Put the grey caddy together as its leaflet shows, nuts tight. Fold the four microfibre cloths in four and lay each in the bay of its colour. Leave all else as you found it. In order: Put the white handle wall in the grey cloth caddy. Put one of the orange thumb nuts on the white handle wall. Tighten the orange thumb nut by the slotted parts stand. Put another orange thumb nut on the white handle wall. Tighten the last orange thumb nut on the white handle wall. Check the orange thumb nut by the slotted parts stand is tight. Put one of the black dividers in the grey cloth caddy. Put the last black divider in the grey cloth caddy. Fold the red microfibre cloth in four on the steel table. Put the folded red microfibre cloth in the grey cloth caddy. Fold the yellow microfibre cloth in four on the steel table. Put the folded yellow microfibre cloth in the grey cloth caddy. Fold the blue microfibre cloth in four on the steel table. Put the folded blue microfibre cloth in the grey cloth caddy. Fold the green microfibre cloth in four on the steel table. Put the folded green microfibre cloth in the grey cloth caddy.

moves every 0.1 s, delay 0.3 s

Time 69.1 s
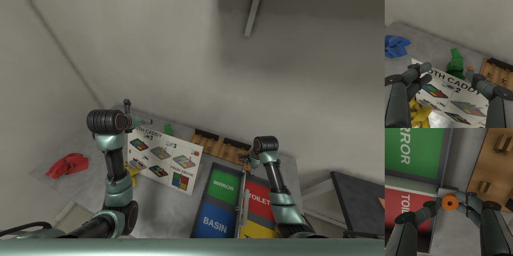C549 R575670323500600500529500596020t500481645i512518647m488519646e578630246 L440607351500572569600500500059t500539646i512462647m488462647e440628262 E500549

R500499499500513500500
R500499499m500492498
Rt500510496i500493497
R500499499500503500500t500511496i500492497m500491497
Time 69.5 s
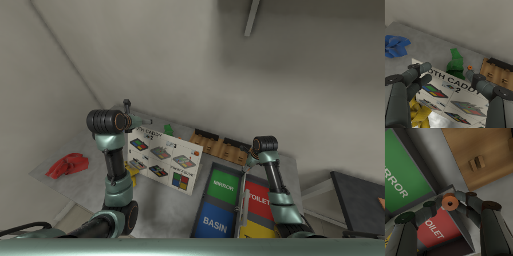C549 R575670323500600500575500566020t500481645i512518647m488519646e578630246 L440607351500572569600500500059t500539646i512462647m488462647e440628262 E500549

R500499500500521500500
R499499500500541500500
R499499500501552500500
R500499500501554500500
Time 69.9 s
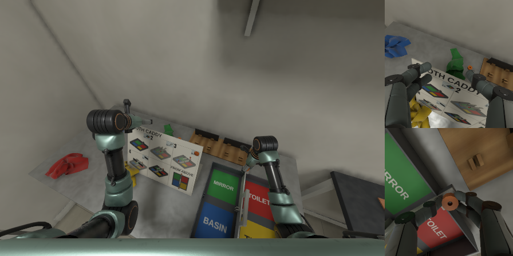C549 R575670323500600500579500562019t500482645i512517647m488519647e578630246 L440607351500572569600500500059t500539646i512462647m488462647e440628262 E500549

R500499500500554500500
R500499500500555500500
R500499500500554500500
R500498500501554500500
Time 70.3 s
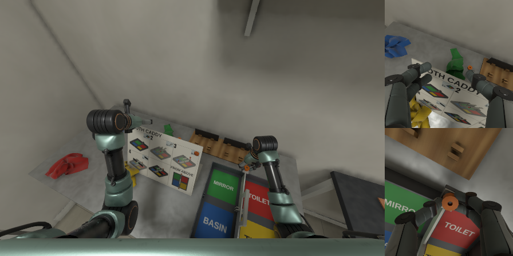C549 R574670324500600501600500495019t500482645i512517646m488519646e578630246 L440607351500572569600500500059t500539646i512462647m488462647e440628262 E500549

R500499499501554501500
R500499499501550501500t500509497i500495498
R499499499500533500500i500494498
R499499499500514500500
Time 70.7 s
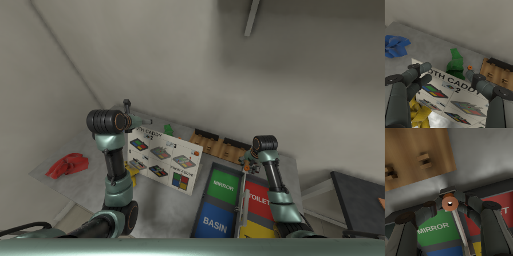C549 R575670324501600500569500428019t500482645i512517646m488520646e578630246 L440607351500572569600500500059t500539646i512462647m488462647e439628262 E500549

hold
Rt500510496i500493498m500490497
R499499499500500500500t500508497i500495498m500492498
Rt500503499i500498499m500497499
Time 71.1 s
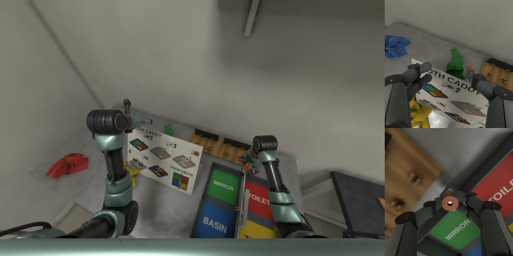C549 R575670324500600501536500407019t500482645i512517646m488519646e578630246 L440607351500572569600500500059t500539646i512462647m488462647e439628262 E500549

Rt500499500i500501500m500501500
Rt500498500i500502500m500502500
Rt500497500i500503500m500504500
Rt500496500i500504500m500504500
Rt500494500i500507500m500506500
hold
Ri500504500
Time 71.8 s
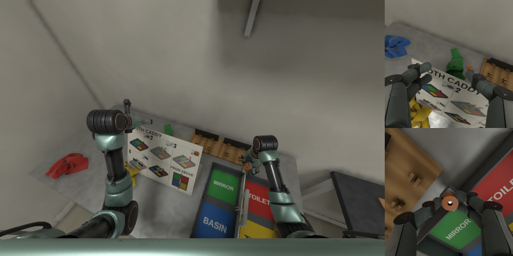C549 R575670324500600500536500407025t500479646i512520646m488522646e578630246 L440607351500572569600500500059t500539646i512462647m488462647e440628262 E500549

Ri500501500
hold
hold
R500499499500479500500
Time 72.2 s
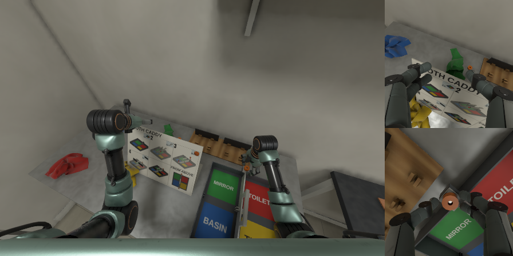C549 R575670324500600500536500407035t500474646i512526647m488527646e578630246 L440607351500572569600500500059t500539646i512462647m488462647e440628262 E500549

R499499499500458500500m500501501
R499499499500446500500
R499499498500446500500
R499499498500446499500m500499500
R499499498500445499500m500497499
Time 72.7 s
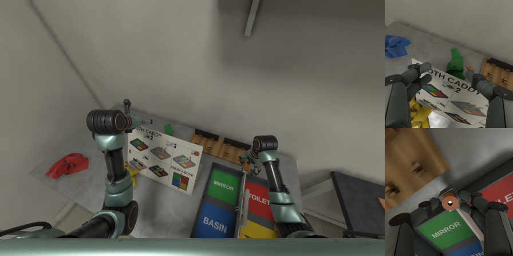C549 R575670324500600500574500433036t500474646i512526647m488528647e578630246 L440607351500572569600500500059t500539646i512462647m488462647e440628262 E500549

R499499498500446500500
R500499498500446500500
R501499498500447500500
R501499498500446500500
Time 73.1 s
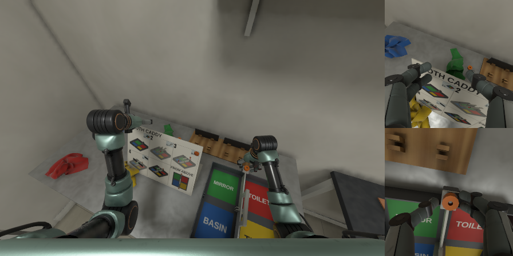C549 R574670324500600500600500504035t500474646i512526647m488526646e577630246 L440607351500572569600500500059t500539646i512462647m488462647e440628262 E500549

R500499498500447500500
R500499499500446500500
R500499499500446500500
R501499499500446500500
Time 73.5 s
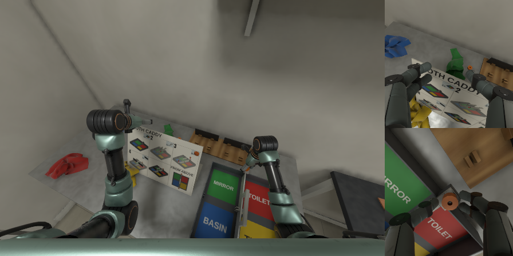C549 R575670323500600500570500571035t500474646i512526647m488525646e578630246 L440607351500572569600500500059t500539646i512462647m488462647e440628262 E500549

R501499498500446499500
R501500499500445499500
R500500499500447500500
R500499500500446500500
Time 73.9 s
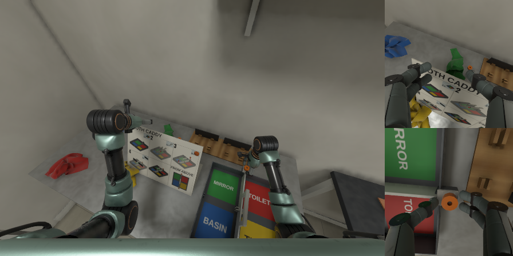C549 R575669323500600500501500600035t500474646i512526647m488525646e578630245 L440607351500572569600500500059t500539646i512462647m488462647e440628262 E500549

R501499499500445500500
R501499500500446500500
R501499500500446500500
R500499500500447499500
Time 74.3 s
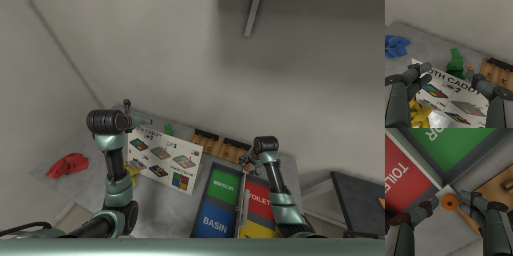C549 R575670323500600500432500574035t500474646i512526647m488525646e579630245 L440607351500572569600500500059t500539646i512462647m488462647e440628262 E500549

R500499500500446499500
R499499500500446500500
R499499500500445500500
R500499500500445500500
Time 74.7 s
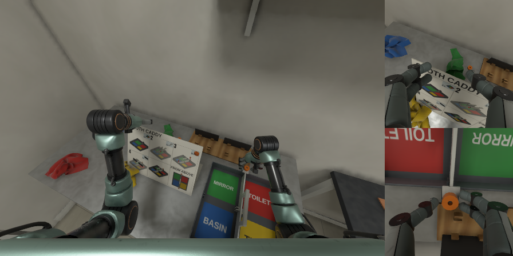C549 R575670323500600500400500507035t500474646i512526647m488525646e579630246 L440607351500572569600500500059t500539646i512462647m488462647e440628262 E500549

R501499500500446499500
R500499500500446499500
R499499500500446500500
R499499499500449500500
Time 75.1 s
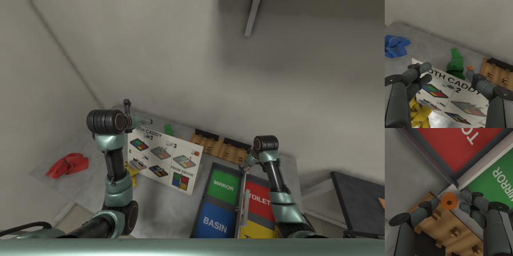C549 R576670324500600500423500436035t500474646i512526647m488525646e579629246 L440607351500572569600500500059t500539646i512462647m488462647e440628262 E500549

R499499499501467500500
R499499499
R500499499500498500500
hold
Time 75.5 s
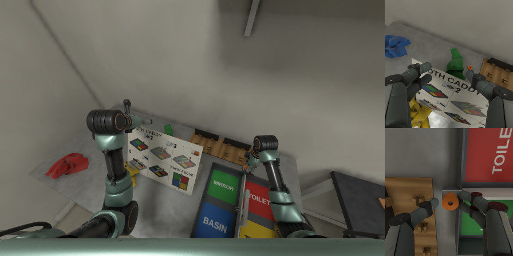C549 R575670324500600500478500402035t500474646i512526647m488525646e578630246 L440607351500572569600500500059t500539646i512462647m488462647e440628262 E500549

Rt500504500i500496500m500497500
Rt500505500i500495500m500496500
Rt500505500i500495500
Rt500505500i500495500m500496500
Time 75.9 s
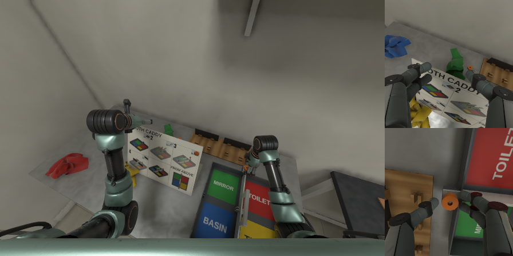C549 R575670324500600500480500402034t500474646i512525647m488525646e578630246 L440607351500572569600500500059t500539646i512462647m488462647e440628262 E500549

Rt500505500i500495500m500496500
Rt500505500i500495500m500496500
Rt500499500i500500499m500496501
Rt500503499i500498499m500499500
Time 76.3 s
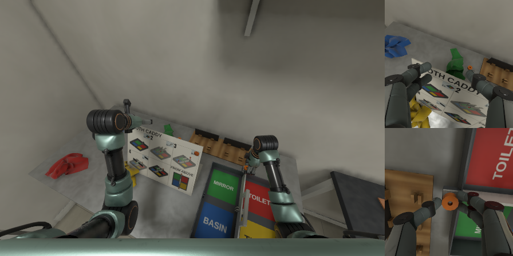C549 R575670324500600500480500402022t500480646i512519647m488520646e578630246 L440607351500572569600500500059t500539646i512462647m488462647e440628262 E500549

Rt500508497i500495498m500496498
Rt500512495i500491497m500494497
Rt500512495m500493497
R499499499t500511496
Rm500493498
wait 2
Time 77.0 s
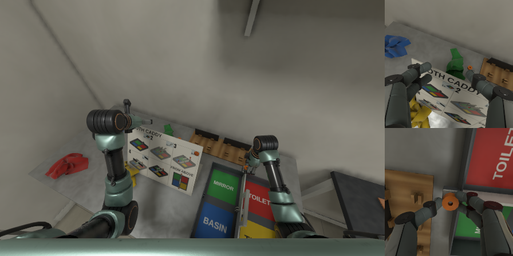C549 R575670324500600500480500402020t500482645i512518646m488519646e578630246 L440607351500572569600500500059t500539646i512462647m488462647e440628262 E500549

R500499499500521500500
R500499499500542500500
R500499498501553500500
R500499498501554500500
R500499498500554501500
R499499498500554501500
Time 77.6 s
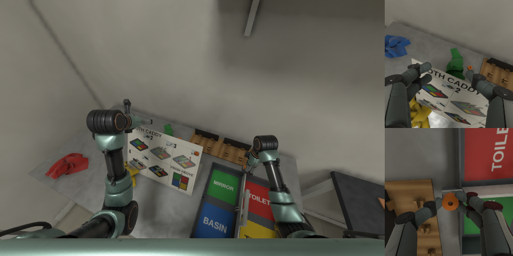C549 R575670324500600500445500416020t500482645i512518646m488519646e578630246 L440607351500572569600500500059t500539646i512462647m488462647e440628262 E500549

R499499499500554500500
R499499499500554500500
R499498499500554500500
R499499499501554500500
